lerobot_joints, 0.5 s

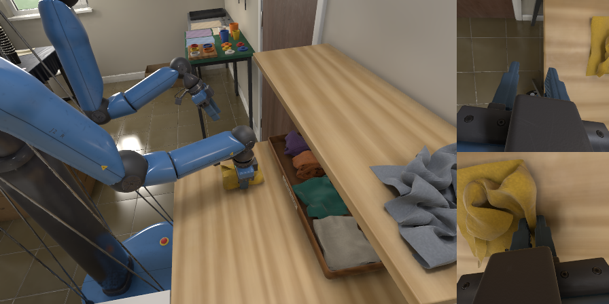R joints -23 17 70 7 -85 18, 498 -8 14, -1 13 -99, 7 -99 -13, 12. L joints 16 -12 123 12 -85 -24, 443 270 140, 47 -9 -88, -18 -98 0, 38. Torso joints 737. Base. Camera 417 -597 668, 5 76 -65, 99 -13 -8
{"right_j1.pos": -23.1, "right_j2.pos": 17.3, "right_j3.pos": 70.2, "right_j4.pos": 7.1, "right_j5.pos": -85.3, "right_j6.pos": 18.4, "right_grip.pos": 12, "left_j1.pos": 16.0, "left_j2.pos": -12.0, "left_j3.pos": 122.6, "left_j4.pos": 12.3, "left_j5.pos": -85.1, "left_j6.pos": -24.3, "left_grip.pos": 41, "t1.pos": 737.4, "forward.pos": 0.0, "left.pos": 0.0, "turn_left.pos": 0.0}

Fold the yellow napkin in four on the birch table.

{"right_j1.pos": -23.2, "right_j2.pos": 17.8, "right_j3.pos": 68.7, "right_j4.pos": 7.8, "right_j5.pos": -84.3, "right_j6.pos": 18.4, "right_grip.pos": 6, "left_j1.pos": 16.1, "left_j2.pos": -11.8, "left_j3.pos": 122.4, "left_j4.pos": 12.3, "left_j5.pos": -85.2, "left_j6.pos": -24.3, "left_grip.pos": 41, "t1.pos": 737.0, "forward.pos": -0.1, "left.pos": 0.1, "turn_left.pos": 0.0}
